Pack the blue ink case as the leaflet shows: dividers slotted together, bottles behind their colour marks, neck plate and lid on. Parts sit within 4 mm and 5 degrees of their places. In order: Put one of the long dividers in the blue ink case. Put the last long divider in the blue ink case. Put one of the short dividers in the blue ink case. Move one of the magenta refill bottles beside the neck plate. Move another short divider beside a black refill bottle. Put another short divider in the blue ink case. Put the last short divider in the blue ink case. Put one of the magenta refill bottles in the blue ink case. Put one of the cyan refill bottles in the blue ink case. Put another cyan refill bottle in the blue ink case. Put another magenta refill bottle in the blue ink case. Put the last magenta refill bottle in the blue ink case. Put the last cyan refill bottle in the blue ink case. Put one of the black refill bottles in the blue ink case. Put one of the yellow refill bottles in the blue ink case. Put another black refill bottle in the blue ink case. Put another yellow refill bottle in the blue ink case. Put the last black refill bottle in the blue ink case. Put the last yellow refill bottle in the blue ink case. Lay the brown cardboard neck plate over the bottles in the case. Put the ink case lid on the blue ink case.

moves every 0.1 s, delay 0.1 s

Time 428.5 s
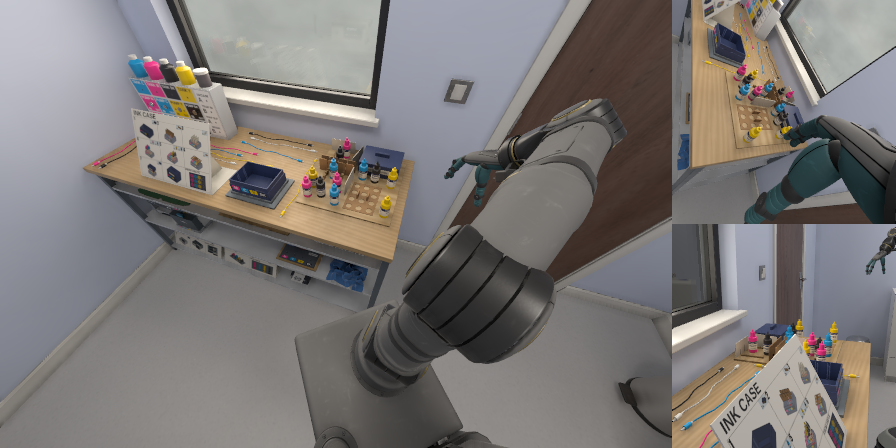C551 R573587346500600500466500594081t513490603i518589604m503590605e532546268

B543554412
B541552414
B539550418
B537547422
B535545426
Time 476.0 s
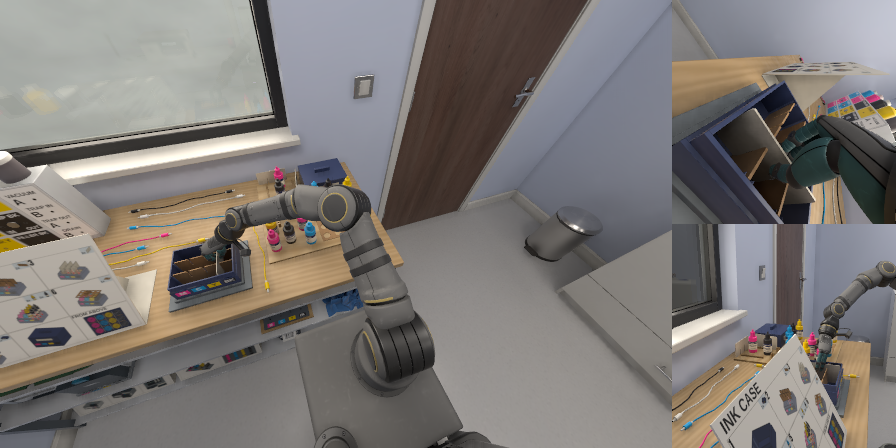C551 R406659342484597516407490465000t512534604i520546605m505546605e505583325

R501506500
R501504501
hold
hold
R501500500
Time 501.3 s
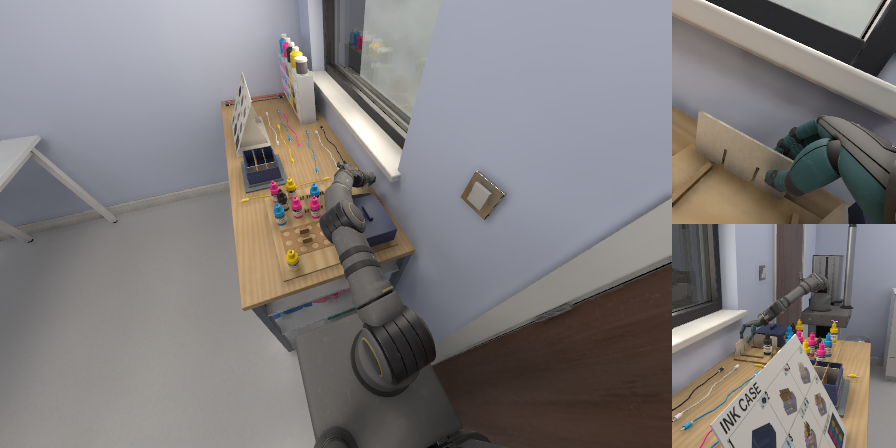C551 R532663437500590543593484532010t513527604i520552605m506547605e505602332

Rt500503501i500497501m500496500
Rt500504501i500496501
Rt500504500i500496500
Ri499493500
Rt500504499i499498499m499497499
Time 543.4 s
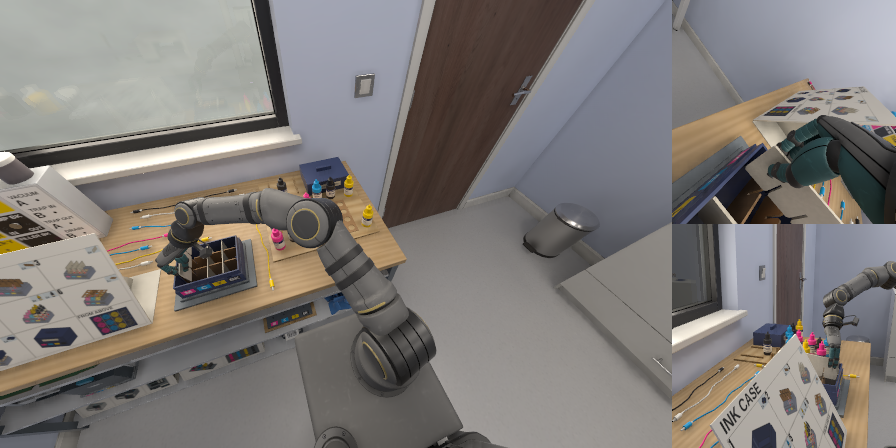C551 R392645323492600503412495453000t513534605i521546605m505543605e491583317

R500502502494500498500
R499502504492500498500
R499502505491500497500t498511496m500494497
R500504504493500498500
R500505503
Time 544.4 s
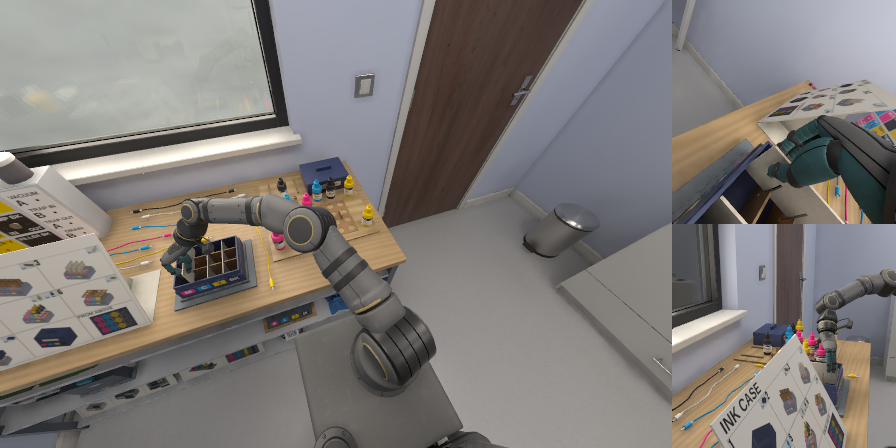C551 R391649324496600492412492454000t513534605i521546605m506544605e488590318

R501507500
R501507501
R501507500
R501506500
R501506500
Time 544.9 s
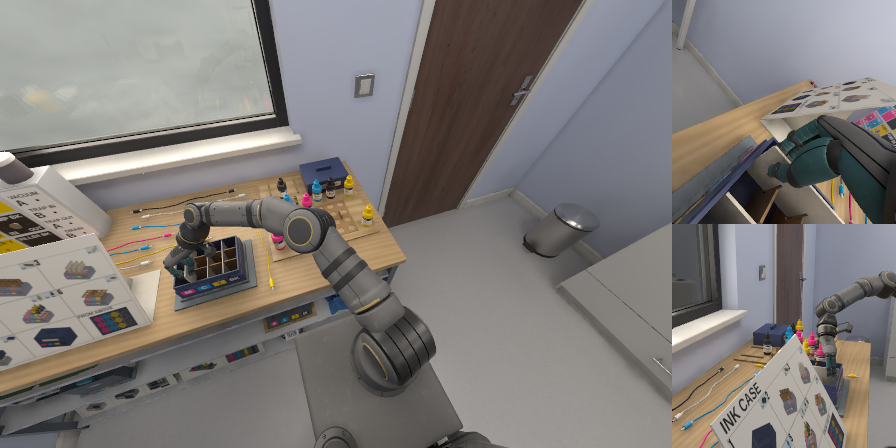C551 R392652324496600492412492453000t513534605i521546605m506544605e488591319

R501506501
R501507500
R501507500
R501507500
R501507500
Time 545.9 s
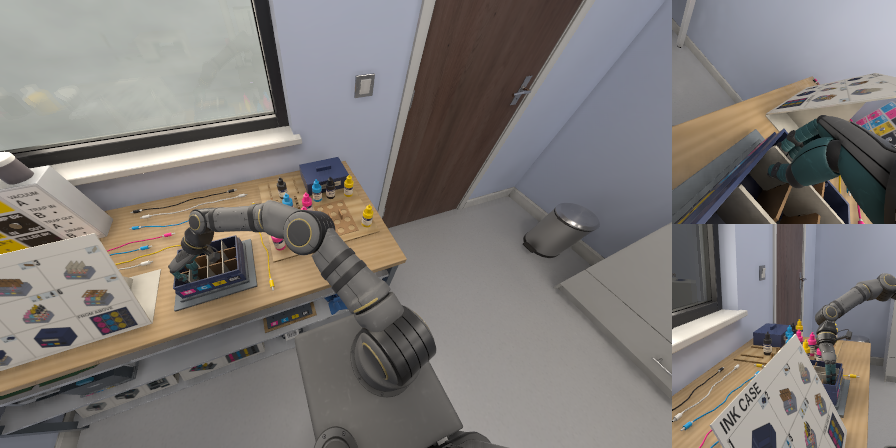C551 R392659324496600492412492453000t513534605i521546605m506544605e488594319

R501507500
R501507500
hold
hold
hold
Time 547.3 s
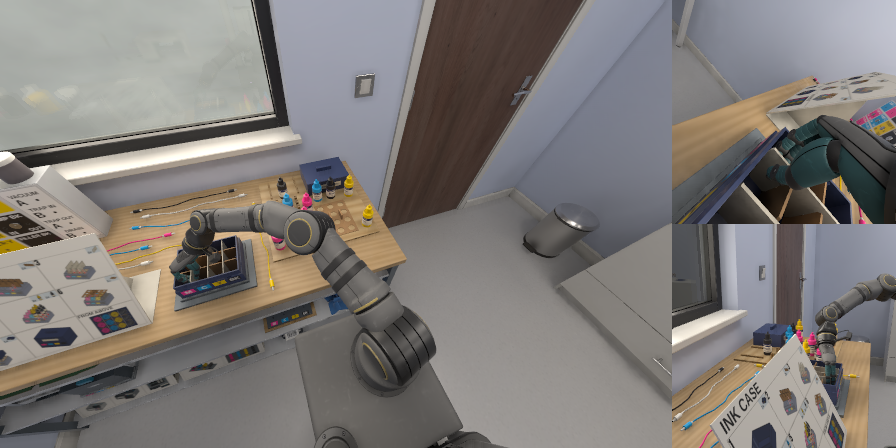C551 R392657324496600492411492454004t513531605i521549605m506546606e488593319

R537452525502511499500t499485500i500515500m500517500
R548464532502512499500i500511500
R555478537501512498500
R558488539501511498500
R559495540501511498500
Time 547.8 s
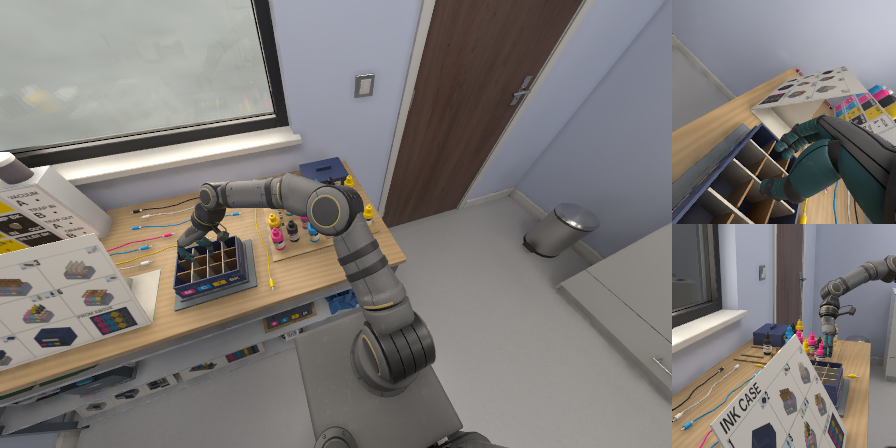C551 R406639334496600495405495468036t512515605i521564605m506564606e503576320

R560498541501511498500
R560499541502512498500
R560500541502512498500
R559502540502512498500
R557505539501511497500
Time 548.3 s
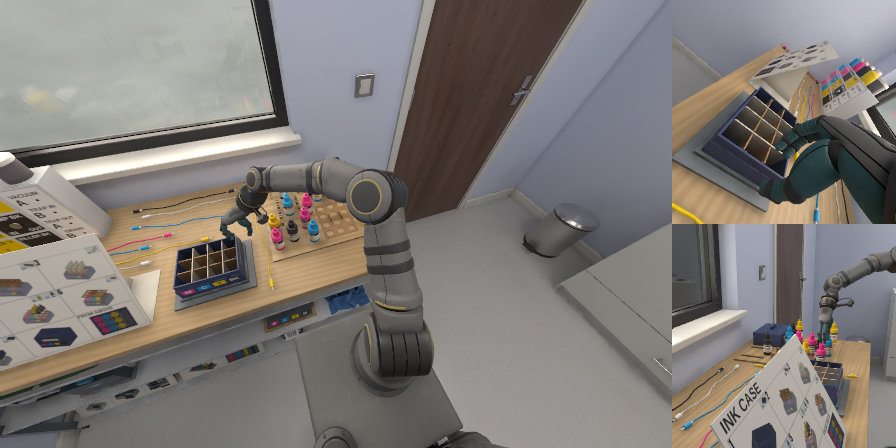C551 R430638351497600498401497484038t512514605i521565605m506565606e520568319

R547513532501510498500
R534520523501508498500
R519518513
hold
hold
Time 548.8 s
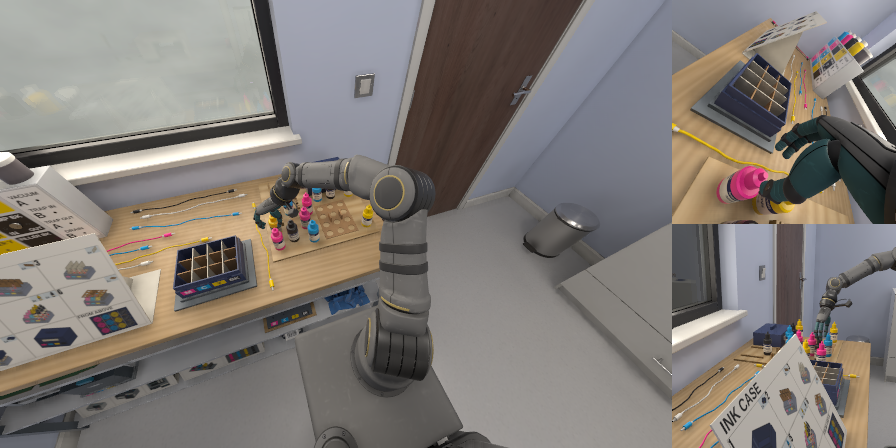C551 R448643363500600500400500498038t512514605i521565605m506565606e529567319

hold
hold
hold
R500510500t501504500i499497500m500496500
R500521500t501507500i499495500m500494500
R500528500499501500500i500495500m500494500
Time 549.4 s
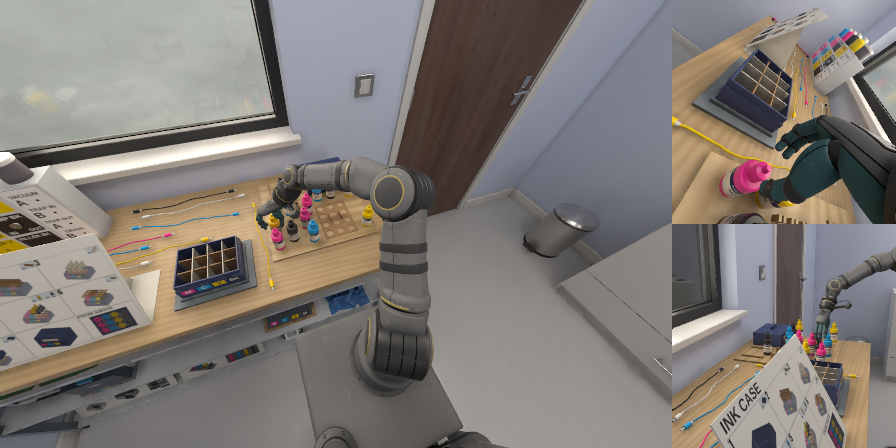C551 R449646364500600500400500498035t512516605i520564605m506563606e529568320

R500527500t500506500i500495500m500494500
R500518500t500505500i500495500m500494500
Rt500505500i500495500m500494500
R500502500t500505500i500495500m500494500
Rt500501500i500495500m500494500
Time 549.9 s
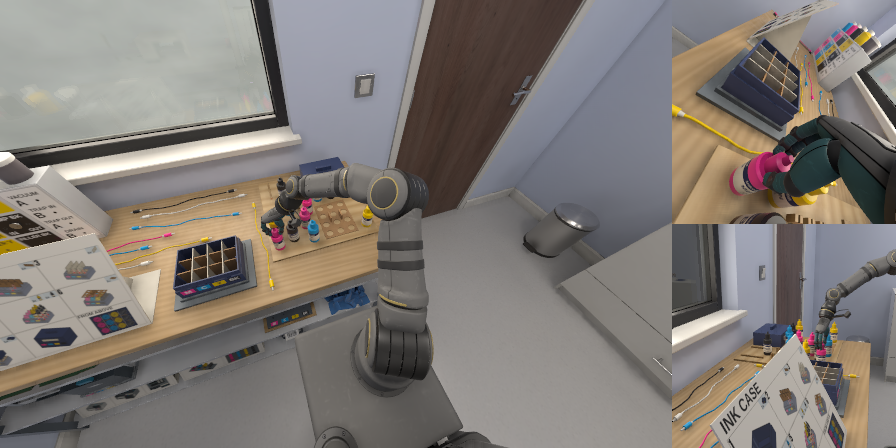C551 R449654364500600499400500499019t513524605i520556605m506554606e529572323

Ri500495500m500499499
R501501500t500503499i500498500m500498499
Rt500510497i500498499m499496498
R501498500t501515496i499496498m499493498
R500485500t501517495i499494498m499492497
R499469500i499493498
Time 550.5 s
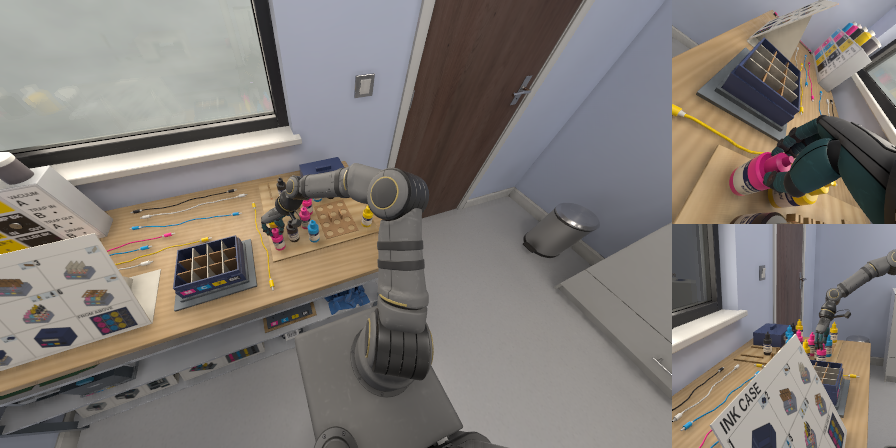C551 R449654364500600499400500499016t513524605i520553605m505552606e529571323

R495450497
R490441493m500492497
R478441485
R465448478
R453462470
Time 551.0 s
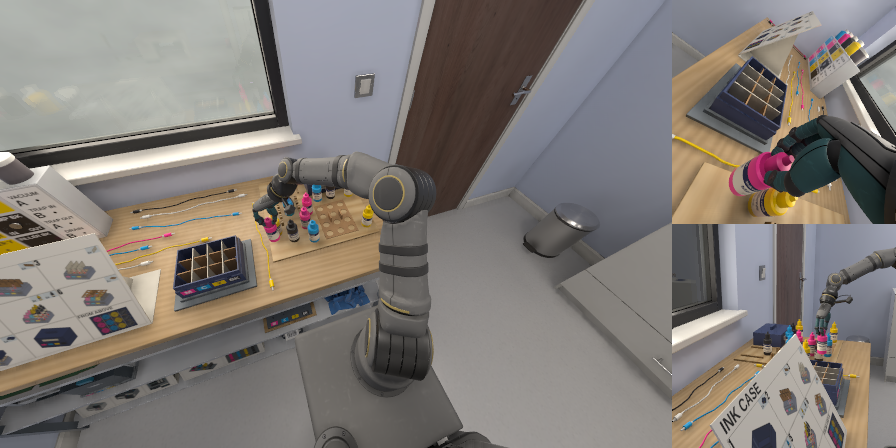C551 R447639362500600500400500499015t513525605i521553605m505552606e528564316

R446474465
R443486462
R442493461
R441497461
R441499461
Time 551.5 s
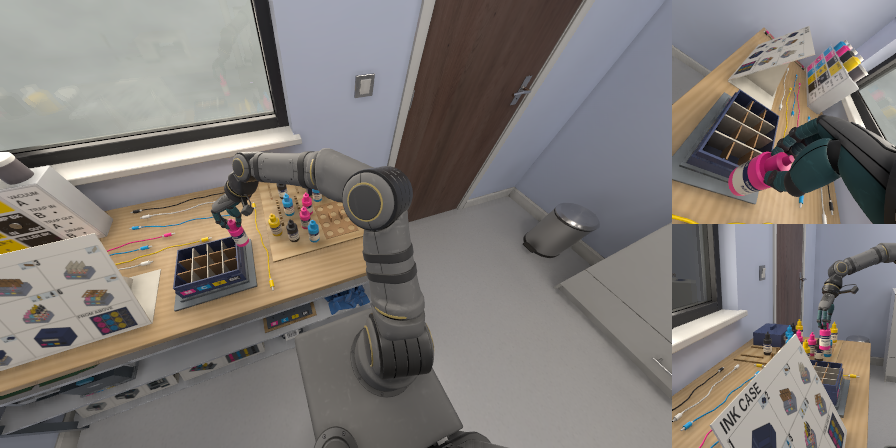C551 R424625348501600499400501499015t513525605i521553605m505552606e516561311

R441499461
R441499461
R442501462
R444505463
R454513470
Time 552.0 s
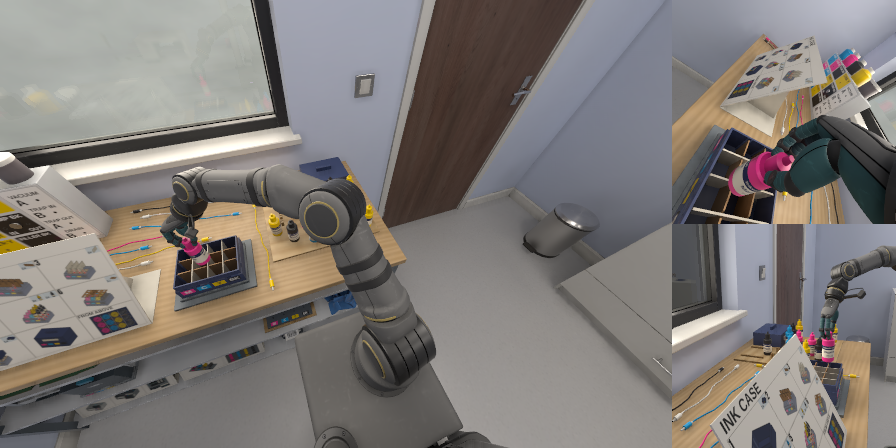C551 R399625331501600499400501499015t513525605i521553605m505552606e498567308

R467520478
R483517489
R493510496
hold
hold
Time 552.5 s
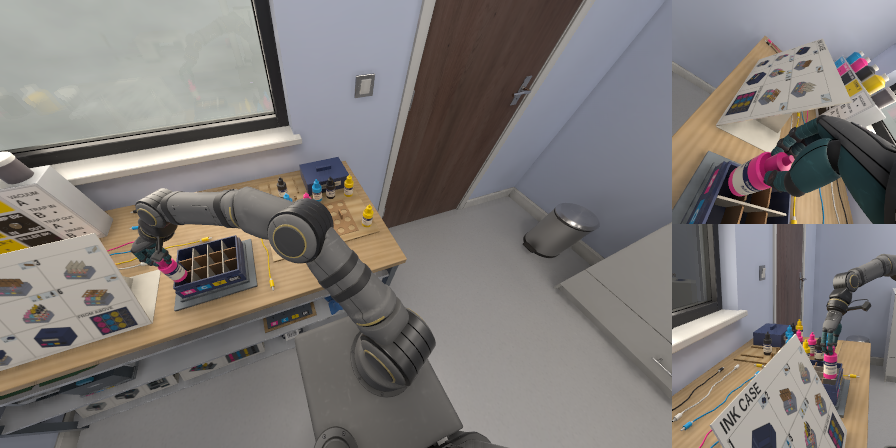C551 R386631322501600499400501499015t513525605i521553605m505552606e487574305

hold
R503504500501500502500
R504508501501500503500
R504510501501500503500
R503509501
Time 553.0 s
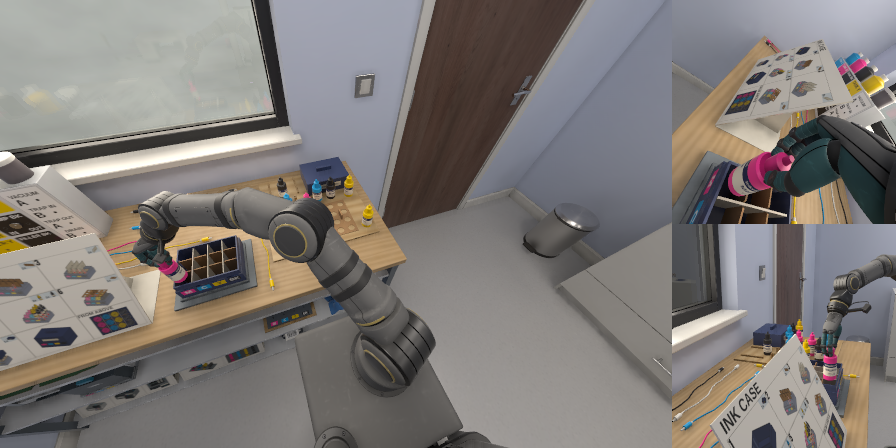C551 R386633322499600500400499499015t513525605i521553605m505552606e488573305

R501508500
R501510500
R501516500i498492498
R501522501
R501528501
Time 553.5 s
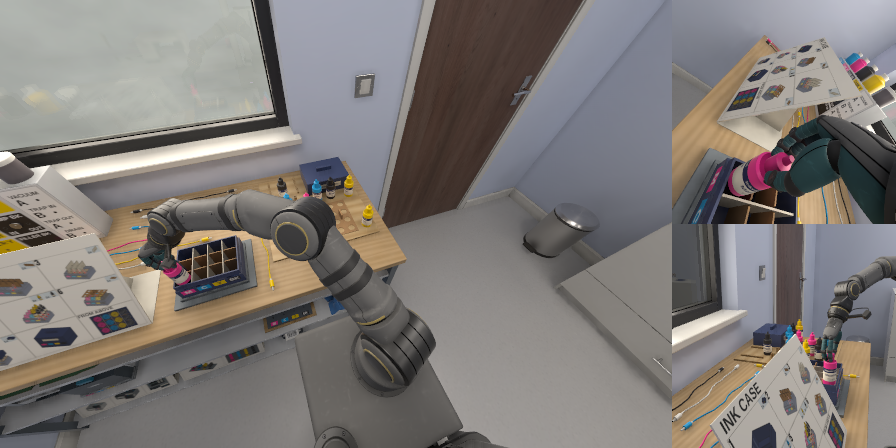C551 R386638322498600501400498499015t513525605i521553605m505552606e488574306

R501530501
R501530500
R501526500
R501518500
hold
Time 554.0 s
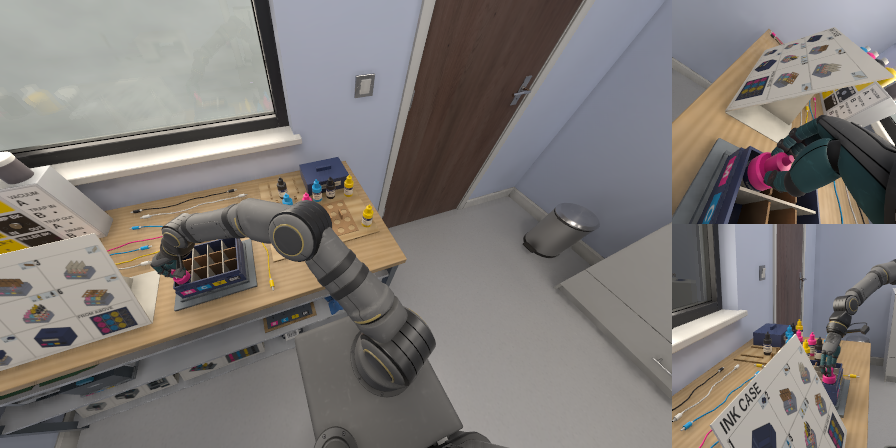C551 R386650322498600500400498499015t513525605i520553606m505552606e486578308

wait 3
R501500501t501508498i499496498m500496498
Rt501500500i500499500m500499500
Rt500499500i500501500m500501500
R501496500t500499500i500502500m500502500
R502482500t500498500i500502500m500503500
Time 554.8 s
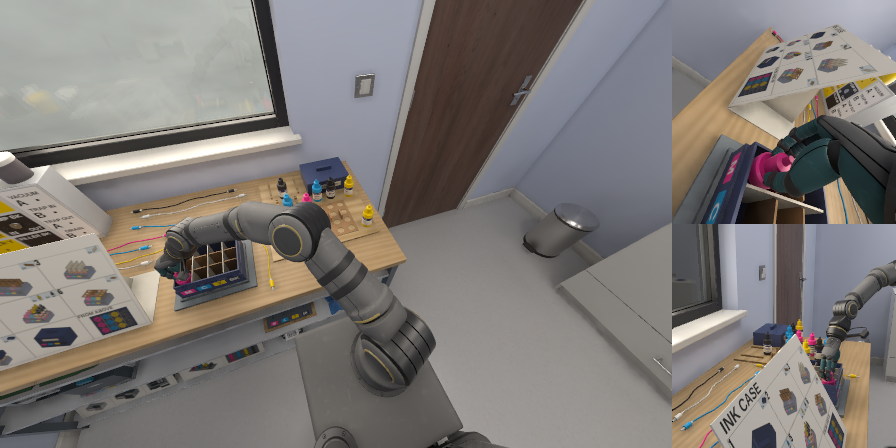C551 R386652322497600501400497499017t513524605i520553606m505553606e486579308

R505465502t500498500i500503500m500503500
R518454509500501500500t500492500i500508500m500508500
R533454518t500491500i500509500m500510500
R548466526500502500500t500493499m500508499
R557478531m500504499e548474510
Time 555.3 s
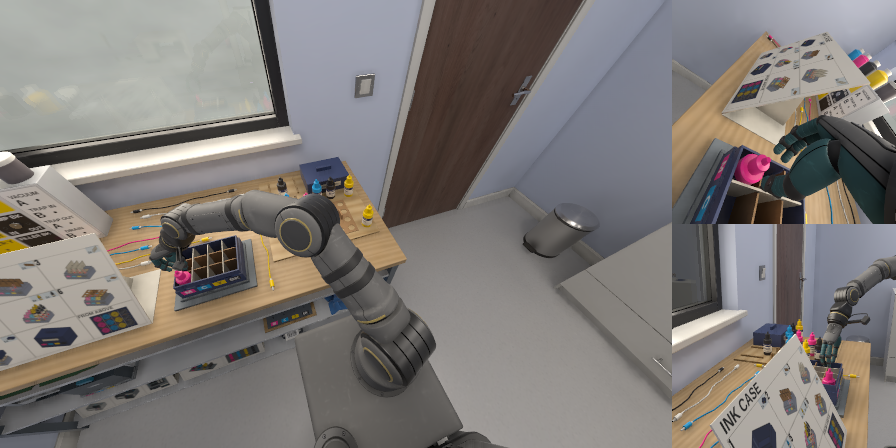C551 R391640325497600501400497500031t513517605i520561606m505561606e491572308

R562490533500502499500t500499500e550479511
R564496534e549484510
R565499534
R565500534499501499500
R565500534499502499500
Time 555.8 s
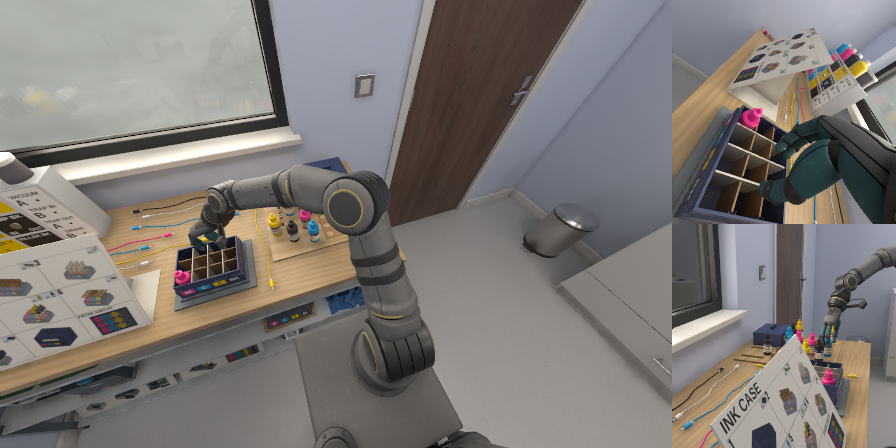C551 R415634338498600501400498502038t513514605i520565606m505565605e511563311

R565500534
R564501534
R564500534500501499500
R564500534499502499500
R564500534
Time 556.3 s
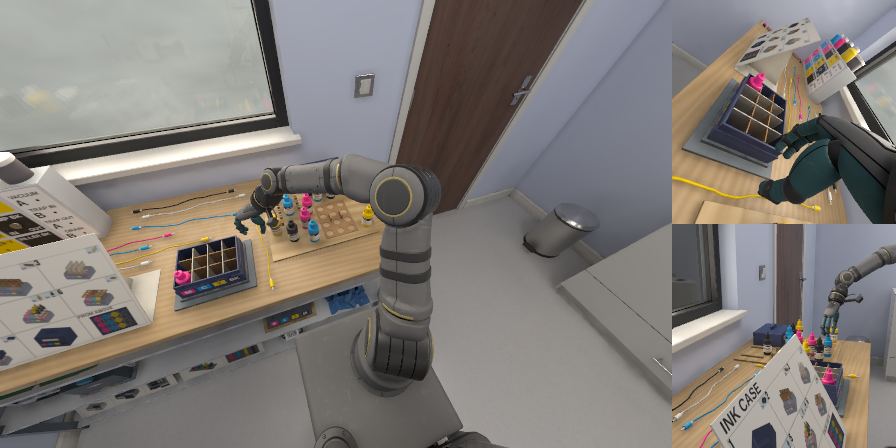C551 R441634352498600501400498504038t513514605i520565606m505565605e529560312

R564501534
R563502534500501499500
R562507533500502499500
R558514531
R545524524
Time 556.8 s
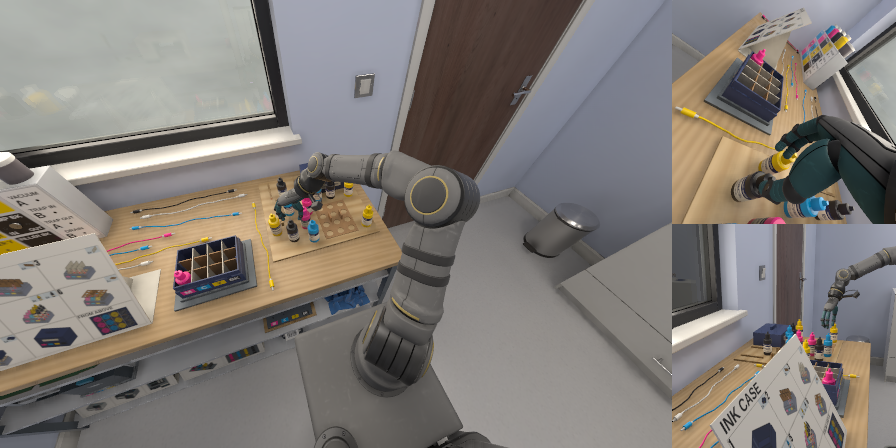C551 R467635366499600501400499506038t513514605i520565606m505565605e543562312

R530530517500501499500
R515524508
R506514503
hold
hold
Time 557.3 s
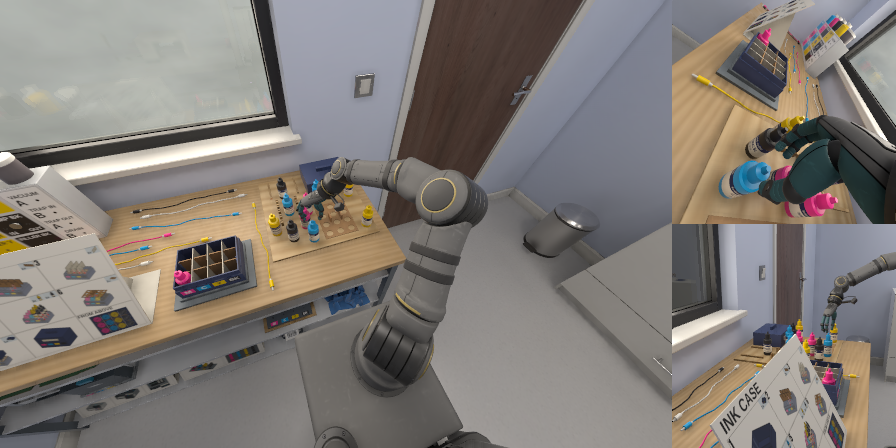C551 R480644373499600500400499508038t513514605i520565606m505565605e548567315

hold
R500509500t500504500i500496500m500497500
R500519500t500506500i500494500m500495500
R500527500499500500500i500494500
R499526500t500505500i500494500m500495500
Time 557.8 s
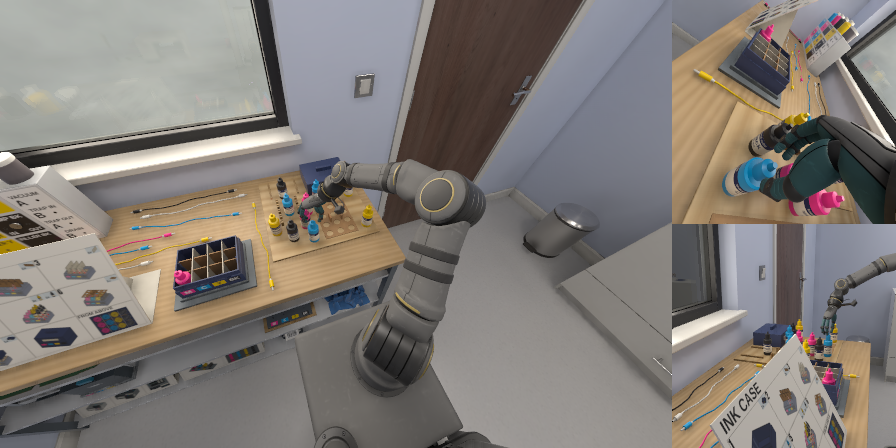C551 R480648373500600500400500508031t513517605i520560606m505562605e548568316

R499518500t500505500i500493500m500495500
Rt500505500i500493500m500495500
Rt500505500i500493500m500495500
Rt500505500i500497500m500495500
Rt500500499i499499499m500495500
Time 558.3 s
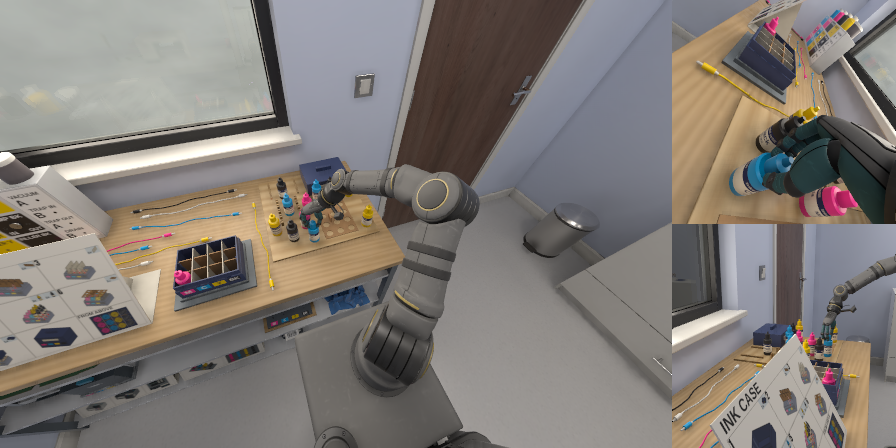C551 R480654373500600500400500508018t513523605i521553606m505555605e549571319

Ri499499499m500495500
Rt500507498i499494498m500499499
R500497501t501513497i499492498m500498498
R500485501t501518496i499491498m500496498
R500468501i498491498m500494498
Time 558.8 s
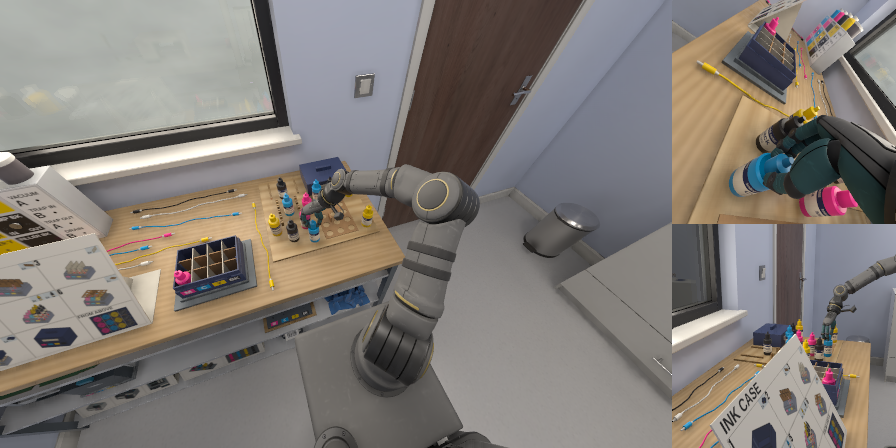C551 R480654373500600500400500508016t513524604i520552606m506553605e549571319

R499449500t501512497i499492498m500496498
R497437498i498491497m499495498
R490432496t502513496m499494497
R482433493t502515496i498490497
R469440487
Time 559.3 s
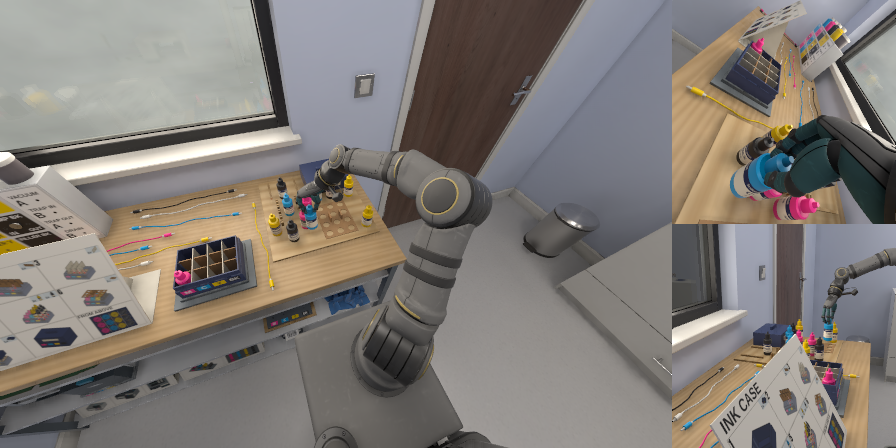C551 R478632372500600500400500508015t512524605i520551606m505552605e547563312

R457450482
R446464478
R439477475t503516495
R436488474
R434494473500501501500
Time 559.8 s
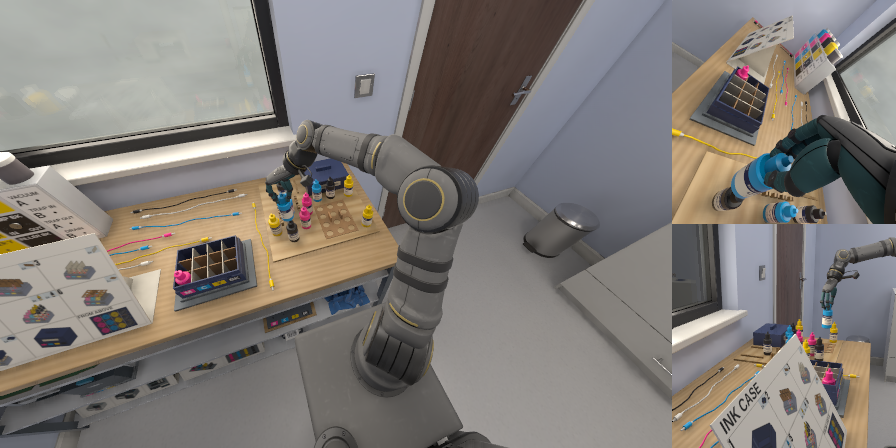C551 R459615364500600500400500508014t512525605i521551606m505552605e537557307

R434497473
R433499473
R433499473i497489496
R433500473
R434499473
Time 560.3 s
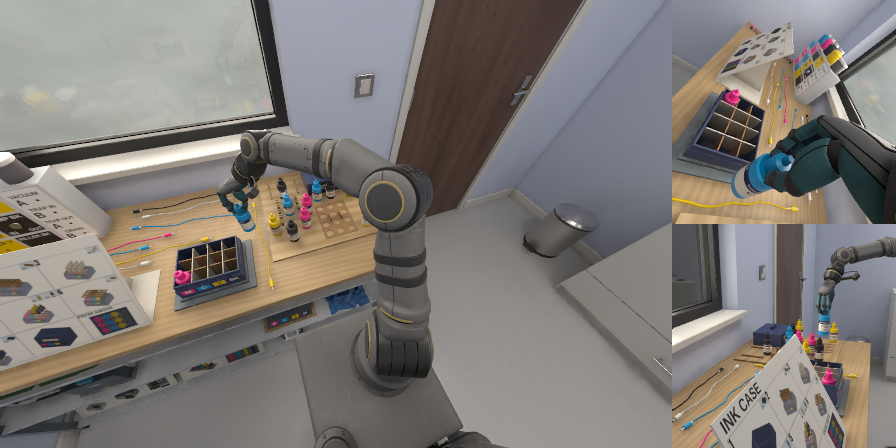C551 R431614353500600499400500509014t512525605i521551606m505552605e523558309

R434500473
R434503473
R435508474500501500500
R442522476
R452535480
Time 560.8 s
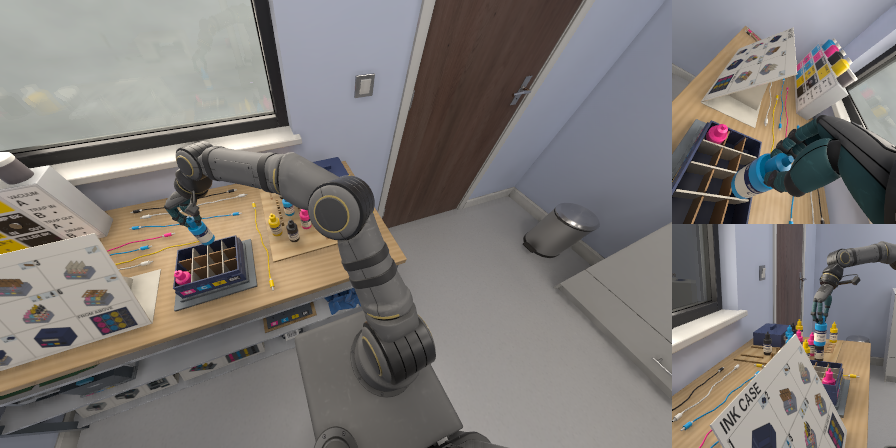C551 R403615341500600499400500509014t512525605i520551606m505552605e504565310

R469544488501501501500
R484543495
R496530499
R501516501
hold
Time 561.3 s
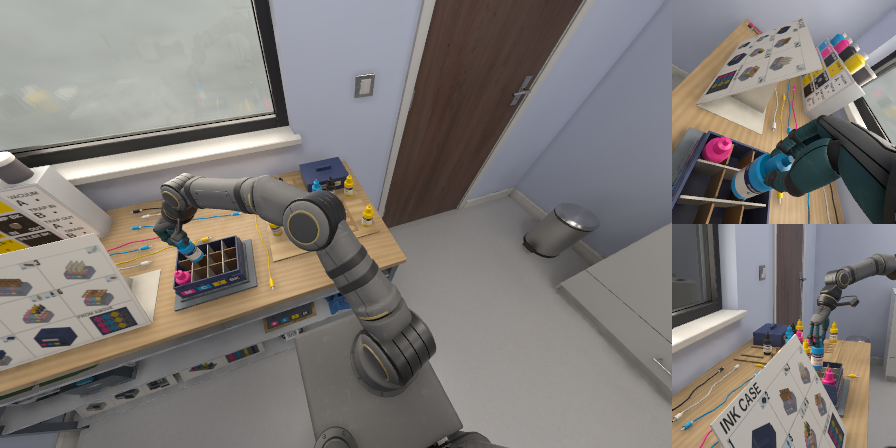C551 R393631336500600500401500510014t512525605i520551606m505552605e492573310

hold
hold
hold
Rt504515496m500495499
hold
R501498501
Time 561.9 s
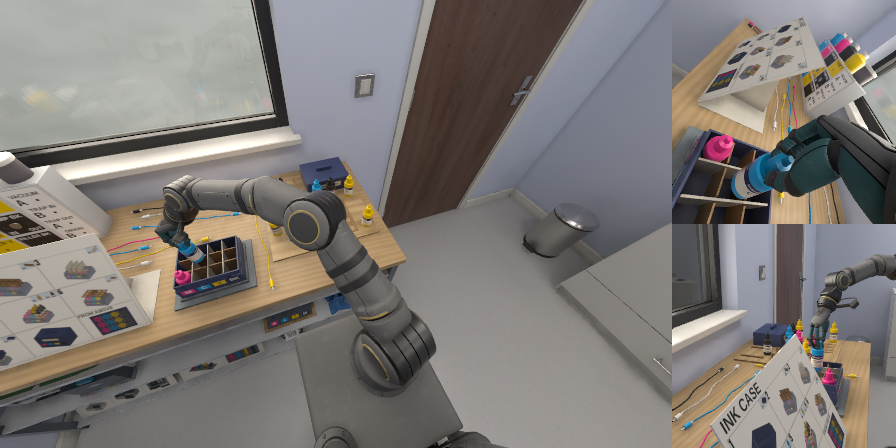C551 R393631336500600500401500510014t512525605i520551606m505552605e493574311

hold
hold
hold
R502504500499500501500
R502509500498500501500
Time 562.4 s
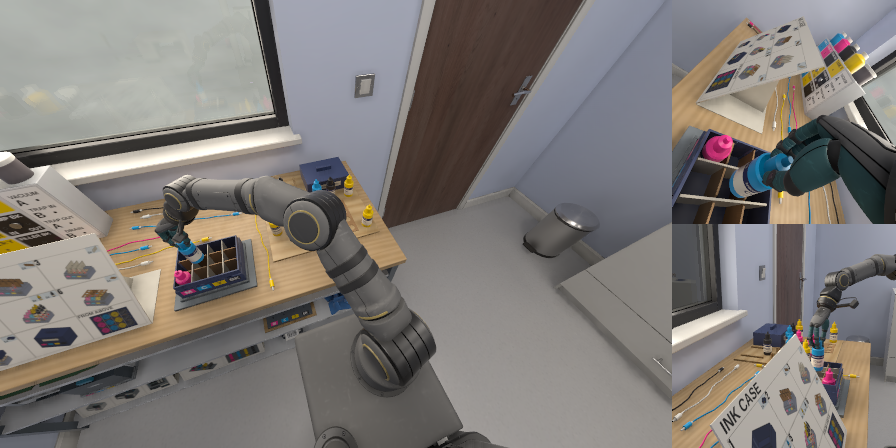C551 R393631337500600500401500510015t514524605i520551606m505552605e493574311

R503511500t501516495
R502509500
R501508500
R501510500
R501516500
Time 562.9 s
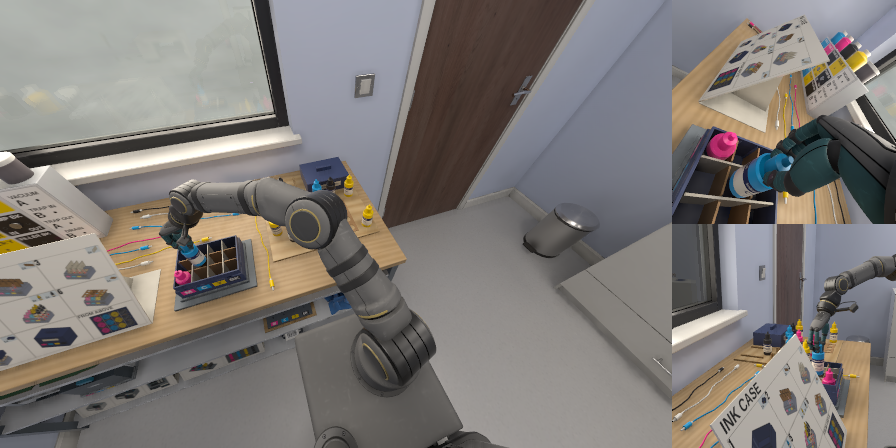C551 R393635336499600498401499510015t513524605i520551606m505552605e493574312

R501523500
R501528500
R501531500
R501530500
R501526500
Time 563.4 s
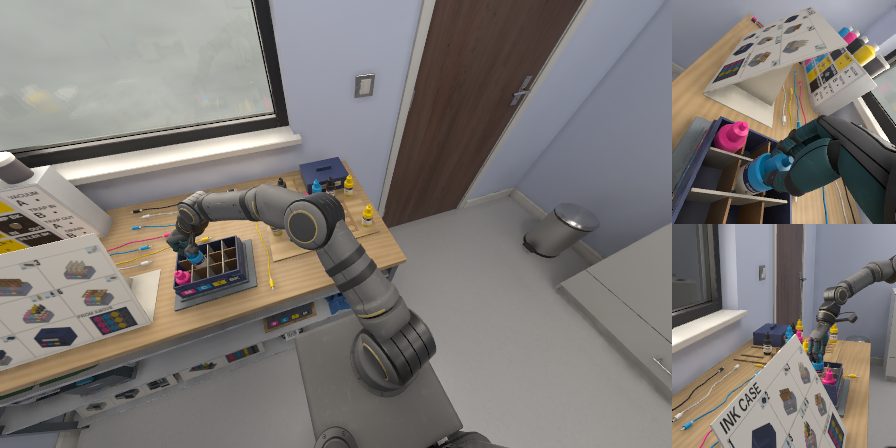C551 R393645336499600498401499510015t513524605i520551606m505552605e492577313

R501518500
hold
hold
hold
hold
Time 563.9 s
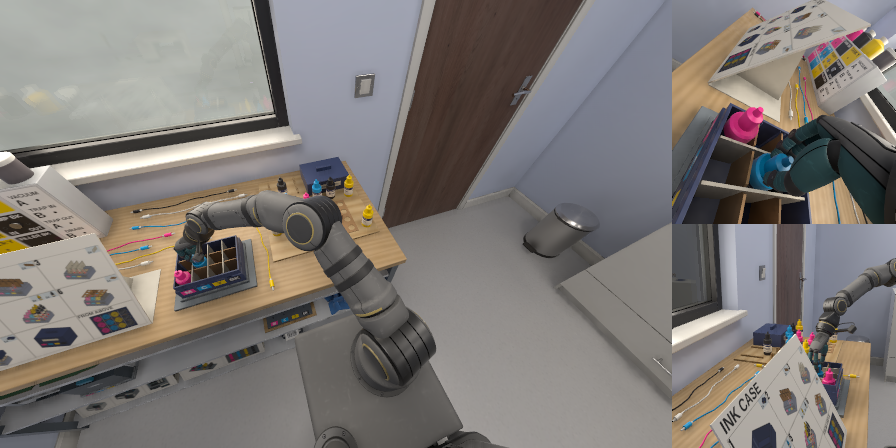C551 R393652336499600498401499510015t513524605i520551606m505552605e491580314

Rt501508498i499494498m500498499
R501500501t501500500i500499500m500499500
R501499501t500499500i500501500m500501500
R502496501t500499500i500502500m500502500
R503482503499500501500t500499500i500502500m500503500e507495502
R508468508500501501500t500498500i500503500m500503500e513489502
R520465522500503502500t500493499i499509499m500508499e522485506
R533473537501504502500t500491499i499511499m500510500
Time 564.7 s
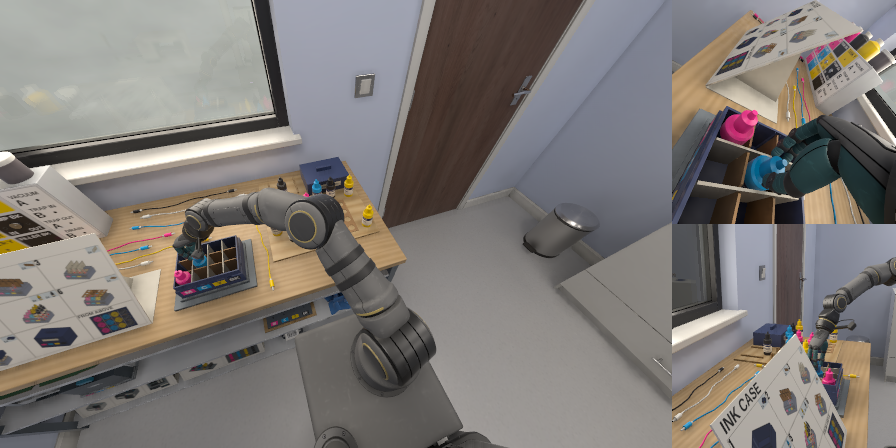C551 R394648337498600498401498510020t513522605i520554606m505555606e492579315

R543486548500505502500t500493499i500509499
R547494553501505502500t500497500
R548498554501506502500i500501500
R549500554501506503500
R548499554501506503500
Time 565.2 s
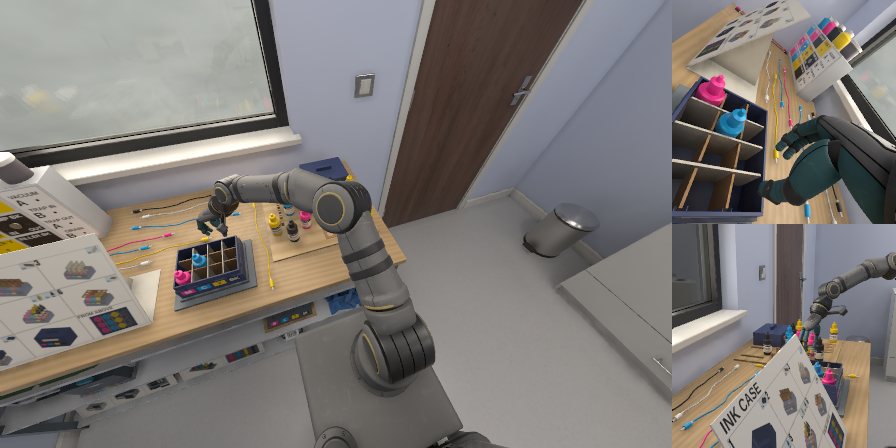C551 R409641355495600499402495517038t513514604i520565605m505565606e505574320

R548500554501505503500
R548499554501505502500
R548500554501505502500
R548500554501506502500
R548500554501506502500
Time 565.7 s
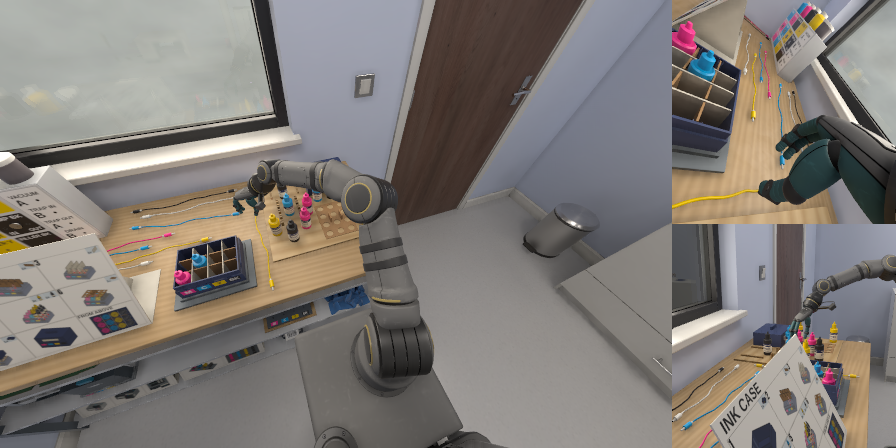C551 R427641376491600501403491524038t513514605i520565605m505565606e518577326

R548500554501506502500
R547500553502505502500
R541505546502505502500
R532509536501504502500
R519508522
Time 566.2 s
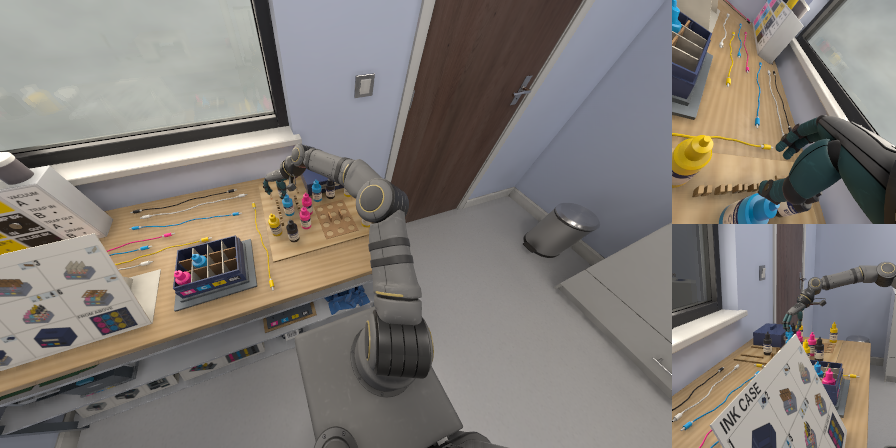C551 R447641400488599504406487532038t513514605i520565605m505565606e525585331

R509505510
hold
hold
hold
hold
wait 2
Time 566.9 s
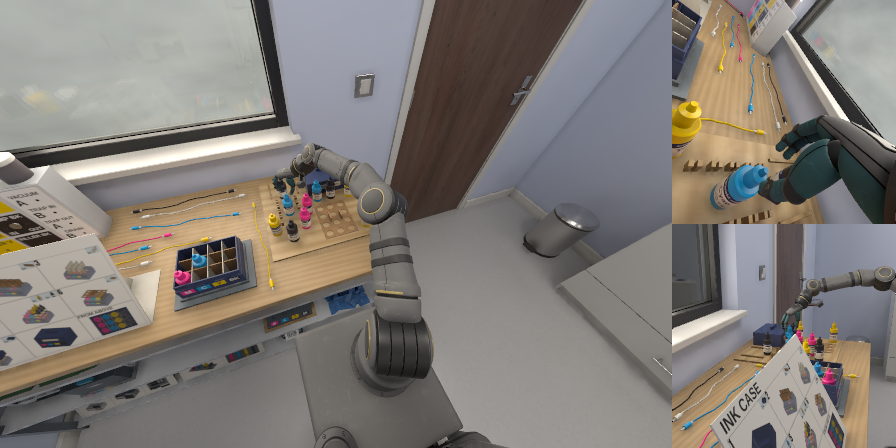C551 R452644406487599504407486534038t513514605i520565605m505565606e526589333

R499499500
hold
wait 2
R501511499t500503500i500497500m500497500
R501522499501501500500t500506500i500495500m500494500
R502530499i500495500
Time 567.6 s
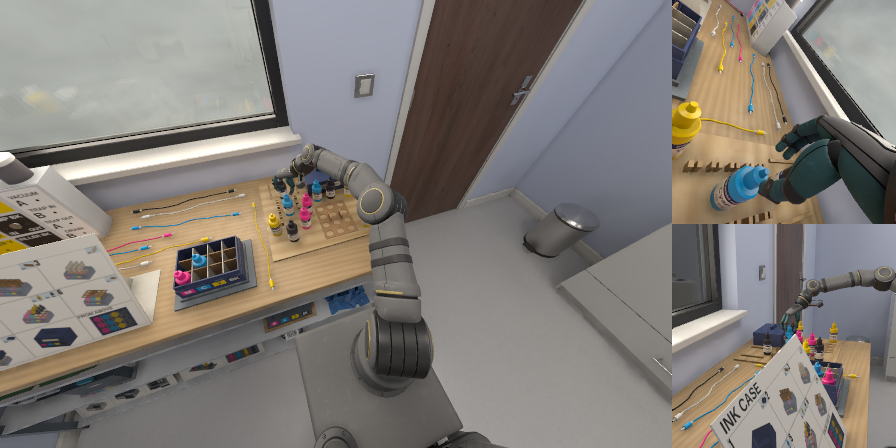C551 R452645406487599504407486534036t513515605i520563605m505563606e526589333

R501529499t500505500i500495500m500494500
R501520500t500505500i500495500m500494500
Ri500495500m500494500
Rt500505500i500495500m500494500
Rt500505500i500495500m500494500
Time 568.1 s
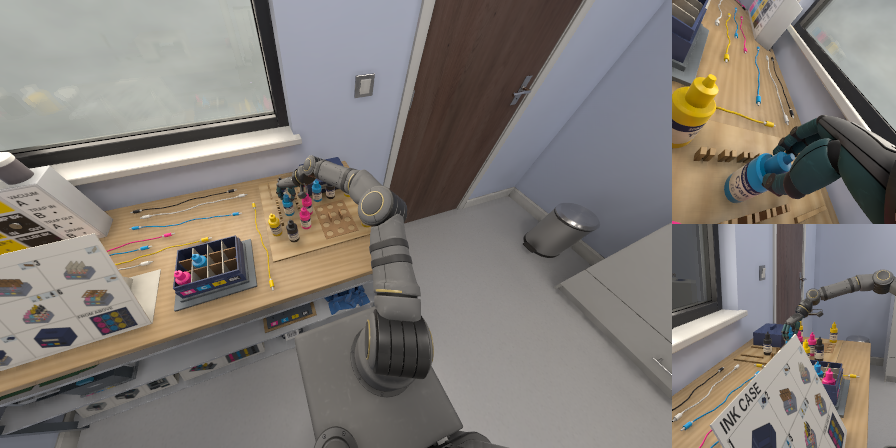C551 R452654405487599505407486535020t513522605i520556605m505554606e527593334

Ri500498500m500499500
Rt500502499m500498498
Rt500507498i500496499m500495498
R501498500t501512497i499493498m500492497
R501486500t501515496i499492498m500492497
R500470499
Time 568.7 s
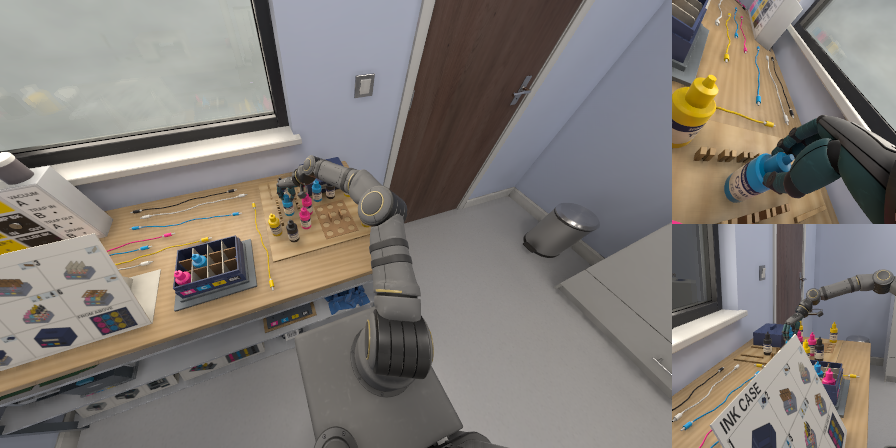C551 R452654405487599505407486535017t513523605i520553606m505552606e527593334

R496451496t501515495i499493498m500492497
R491441491
R480441481500499500500m500493497
R470448472
R460461463e489473485
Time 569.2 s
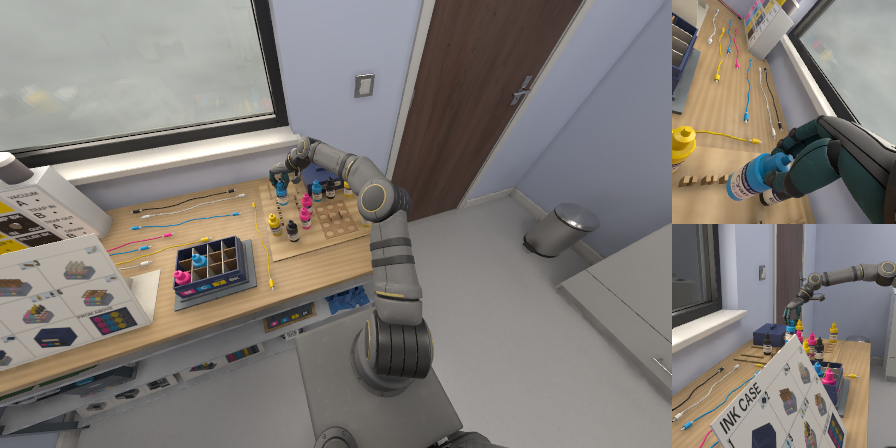C551 R448634402487599505407486534015t513524604i520552606m506551606e526584331

R454474457e487477485
R450486454500499501500e483480485
R449493453e479483485
R449497452
R449499452500499500500
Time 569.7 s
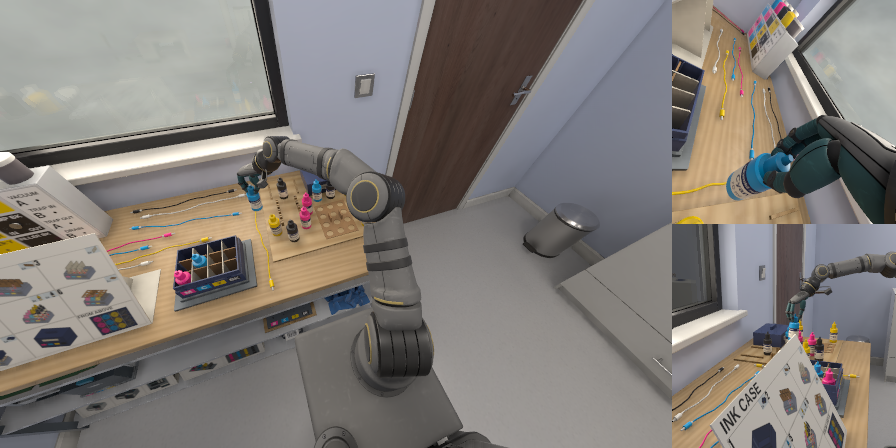C551 R429625384487599505407486533015t513524604i520552606m506551605e519574324

R449499452
R448499452
R449499453
R449499453500499500500
R449501453
